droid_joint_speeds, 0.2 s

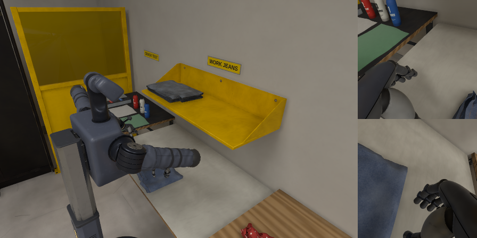R joints 69 7 -112 112 36 -98 132, 362 22 873, -8 2 -100, 95 -31 -9, 52, tips 15 14 124, 21 81 125, 4 80 125, -12 81 121, -27 83 109. L joints -28 101 -21 114 1 -32 154, 439 476 920, 34 -31 -89, -65 -76 2, 96, tips 15 12 123, 21 -104 125, 4 -106 125, -12 -107 122, -27 -101 104. Torso joints 784. Base. Camera -248 -911 1832, 56 69 -45, 78 -63 1

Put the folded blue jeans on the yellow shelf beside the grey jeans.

[0.00, 0.00, 0.00, -0.01, 0.00, 0.00, 0.00, 0.46, 0.000, 0.000, 0.000, 0.000, 0.000, 0.000, 0.000, 0.000, 0.000, 0.000, 0.000, 0.000, 0.000, 0.000, 0.000, 0.67, -0.83, -0.10, -0.07, 0.88, -0.59, -0.62, 0.00, 0.000, 0.000, 0.000, 0.000, 0.000, 0.000, 0.000, 0.000, 0.000, 0.000, 0.000, 0.000, 0.000, 0.000, 0.000, 0.003, 0.000, 0.000, 0.00]
